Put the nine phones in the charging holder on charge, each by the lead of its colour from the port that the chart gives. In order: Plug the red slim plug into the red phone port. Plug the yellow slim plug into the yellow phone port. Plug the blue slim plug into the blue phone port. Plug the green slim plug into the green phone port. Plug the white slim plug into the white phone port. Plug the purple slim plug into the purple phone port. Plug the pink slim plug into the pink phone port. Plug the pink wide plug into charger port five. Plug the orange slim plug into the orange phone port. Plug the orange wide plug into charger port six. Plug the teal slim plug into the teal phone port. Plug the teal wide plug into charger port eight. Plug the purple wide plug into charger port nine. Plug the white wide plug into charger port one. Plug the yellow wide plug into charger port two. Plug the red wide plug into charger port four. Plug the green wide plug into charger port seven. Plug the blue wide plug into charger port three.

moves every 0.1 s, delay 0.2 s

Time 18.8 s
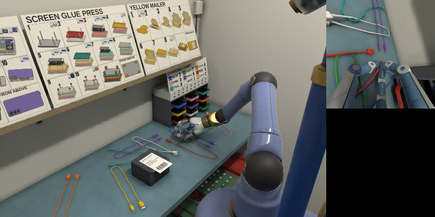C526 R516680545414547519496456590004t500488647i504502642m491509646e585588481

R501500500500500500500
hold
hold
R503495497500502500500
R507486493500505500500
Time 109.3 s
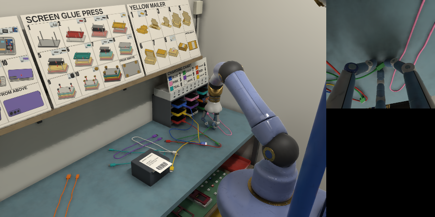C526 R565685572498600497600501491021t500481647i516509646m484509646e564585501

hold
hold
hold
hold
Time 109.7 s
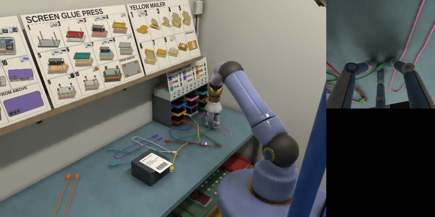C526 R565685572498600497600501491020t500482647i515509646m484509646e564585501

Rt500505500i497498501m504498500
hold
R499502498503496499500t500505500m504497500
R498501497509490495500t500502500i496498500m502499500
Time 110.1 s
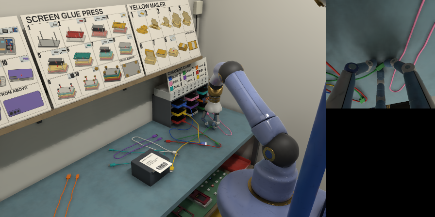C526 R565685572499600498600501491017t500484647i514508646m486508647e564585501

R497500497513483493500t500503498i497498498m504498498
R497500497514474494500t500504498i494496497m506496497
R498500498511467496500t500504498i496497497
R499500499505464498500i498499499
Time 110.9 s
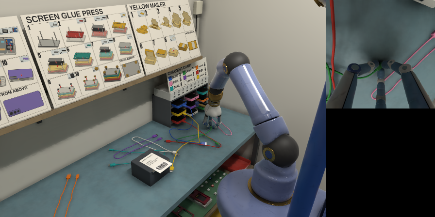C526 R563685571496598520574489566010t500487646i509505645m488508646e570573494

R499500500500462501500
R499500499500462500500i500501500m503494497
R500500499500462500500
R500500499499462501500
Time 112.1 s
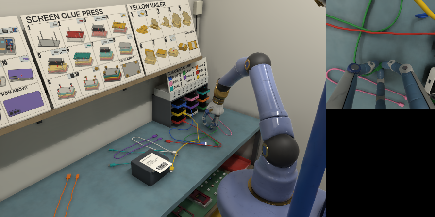C526 R562685570480598504467490594010t500487646i509505644m487507646e589577502

hold
hold
R501500500501499506500
R502500499502499512500i501501500m503496498
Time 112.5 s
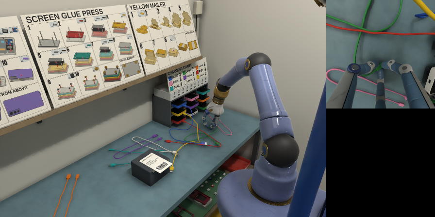C526 R562685570480598504467490594010t500487646i509505645m487507646e589577502

R504501499503500518500t500502499m502497499
R503502499503500522500i502501500m502498499
R504502500504500525500t500501500i502501501
R504503500504500526500
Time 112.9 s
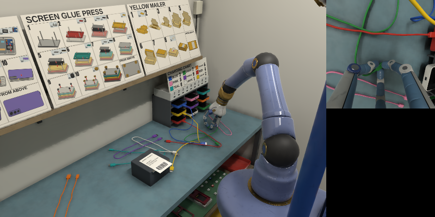C526 R562685570461592507470480593010t500487646i510506645m487508646e604578502

R504503499504500526500
R503504499504500525500t500499500m501498499
R503503500504500523500t500499500i501500500e549541498
R503503501504500520500
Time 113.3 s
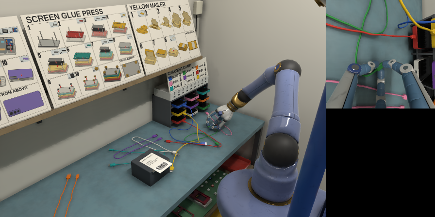C526 R563685570430571512480465592011t500488646i511507646m487509646e628590502

R502502500503500515500
R501502500502500510500
R500501500501500506500m501498500
hold
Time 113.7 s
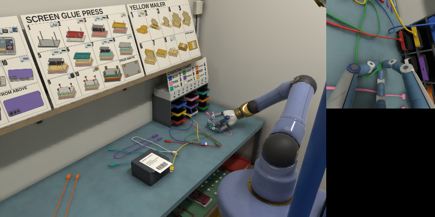C526 R564685570415550515490457590013t500486646i512507645m488509646e640602500

R500501500
Rm500497500
Rt500503499i499499500m501496499
Rt500506498i494497498m505493497
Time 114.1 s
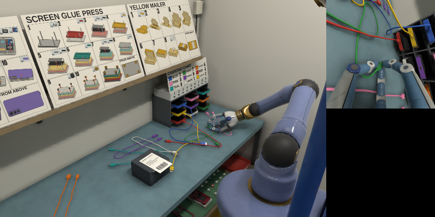C526 R564685570413547515492456589013t500486646i512507645m488509646e641604500

Rt500509496i490494495m510490494
R499497500t500510495i490494494m511489492
R499493500t500511495i492495495m511489492
R500488500i496498498
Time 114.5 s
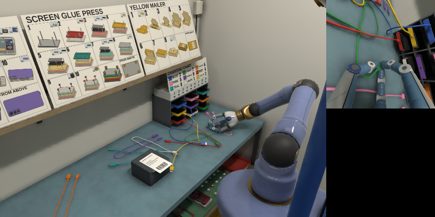C526 R564684570413547515492456589005t500487646i504503642m490508646e641603500

R500486499i498499499m511488493
R500491499
R500497500
Rm511487492
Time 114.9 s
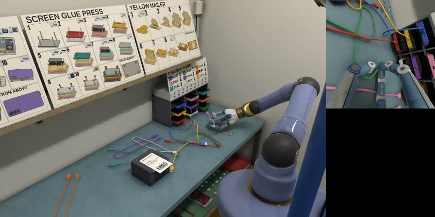C526 R564680570413547515492456589004t500488646i504502642m490508646e640600499

hold
hold
Rm510486491
hold
hold
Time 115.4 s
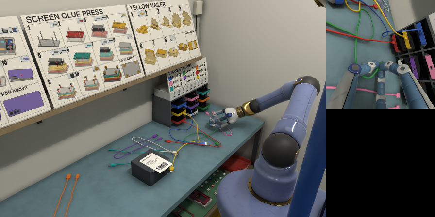C526 R564680570413547515492456589004t500488646i504502642m490508646e640600499

hold
R500489500500503499500
R501478500499506498500i499500500m510486492
R507471506499511497500
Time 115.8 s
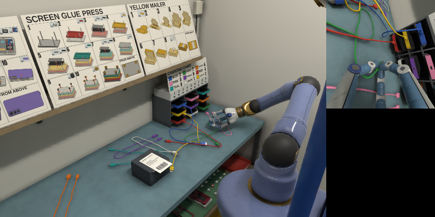C526 R564679570413547516492456590004t500487646i503502641m489507646e641598498

R513470516498515497500
R521478525498516497500
R527490532498516496500
R529496535497516497500
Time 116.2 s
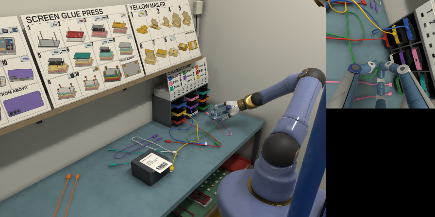C526 R568667575420551530507458591004t500487646i503502642m489507646e639587492

R529499536497516497500i500501500m510485491
R524503538498515497500
R517508540498514497500
R502516538498510498500
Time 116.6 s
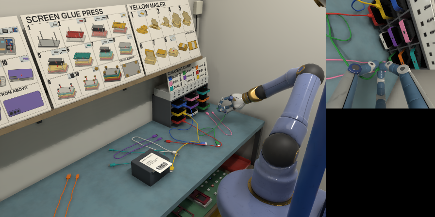C526 R582666591431557545527462588004t500487646i504502642m489507646e635586495

R487521535499507499500
R480522528
R479519520
R483515514i501500501
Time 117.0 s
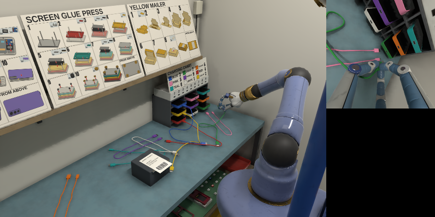C526 R581673607439559552537464585004t500487646i504503642m489507646e627596505

R487511510
R494506505
R498502501i495497497m510487492
hold
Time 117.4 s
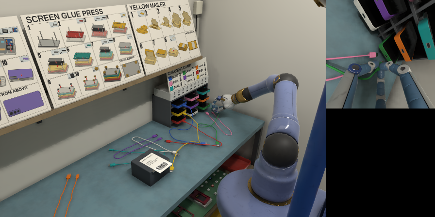C526 R575679613439559552537463585005t500487646i504503643m489507646e623601509

Ri498499499m510486492
hold
hold
hold
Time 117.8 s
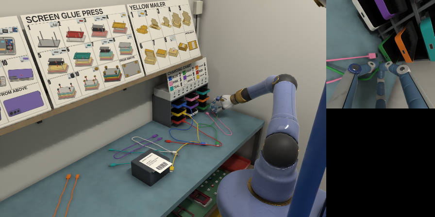C526 R575679613439559553537463585004t500487646i503502642m489507646e623601509

hold
hold
R498500503503497499500
R496499505504494499500
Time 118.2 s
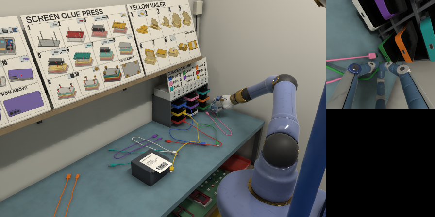C526 R575679613439559553538463585004t500487646i503502642m489507646e623601509

R495499505503496499500
R495500504
hold
hold
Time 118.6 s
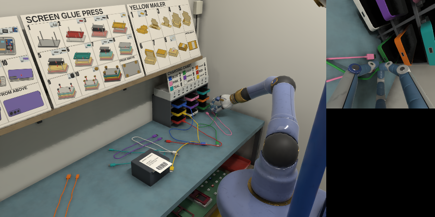C526 R573679615437558552532459585004t500487646i503502642m489507646e622604511

R500499500
Rt499511494i501500500
hold
hold
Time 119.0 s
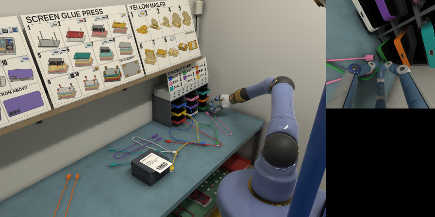C526 R572679615437558552532459585004t500487646i503502642m489507646e621604511

hold
hold
R499499500500501501500t499512494i498499499m511486491
R498498500t499512494m511485491
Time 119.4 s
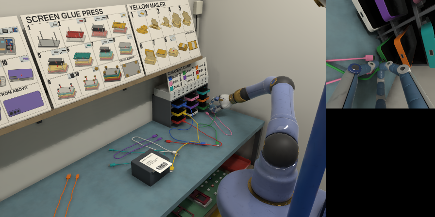C526 R572679615437558552533459585004t500487646i504502642m489507646e621604511

R497499501499501501500
R497500502
R498500502
R498499502
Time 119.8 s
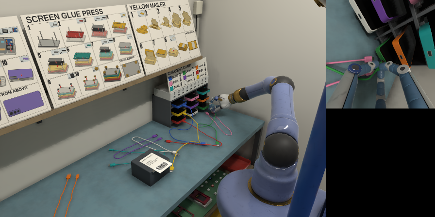C526 R571679616437558552534460585004t500488646i503502642m489507646e621604511

R498500502
R498500502
R497500503
R496501504t499512493i499500500
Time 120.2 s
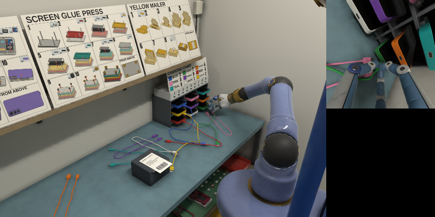C526 R570679616437558552534460585004t500487646i503502642m489507646e620605511

R495501504501500501500
R496501503
R498500502501500501500
R498500502
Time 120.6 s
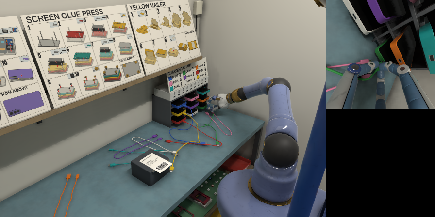C526 R569679618437557553534460585004t500487646i503502642m489506646e619607512

hold
hold
hold
hold
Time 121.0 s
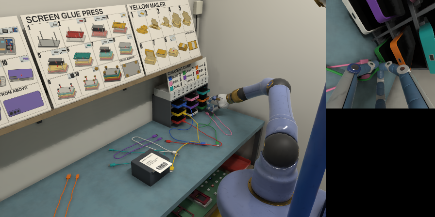C526 R569679618436556553534459585004t500487646i503502642m488506646e619607512

Rt499513494i500499500m512486490
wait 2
R498500501501500501500t499516491i497498498m515484488
R498500501502500502500t499517490i496498497m516484487
R497500502502500502500t499516491
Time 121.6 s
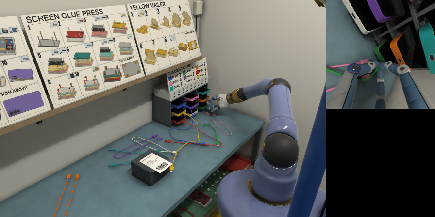C526 R569679618436556553535459584004t500487646i503502642m489506646e619607512

R496500503501500502500t499516492m515484488
R495500503501500501500t499515492i497498498
R495500503
R495500504
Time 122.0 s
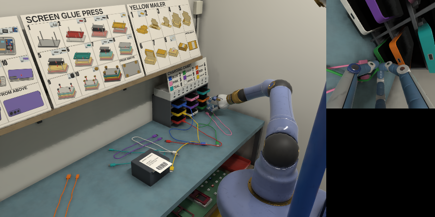C526 R569679618435553554536458584003t500487646i503502641m489506646e621609512

R494501504
hold
hold
hold
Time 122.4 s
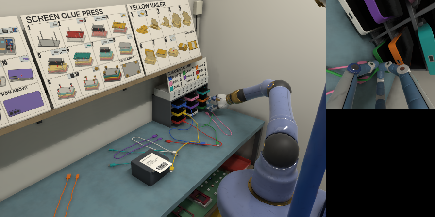C526 R568679619435553554536458584003t500487646i503501641m489506646e620609513

Rt499516491i498498499
Rt499516492
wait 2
R498500501t499516491m515484487
R500500499t499512494i499499500m513489491
R500500499t500504498m504495497
Rt500499500i500500499m499500500
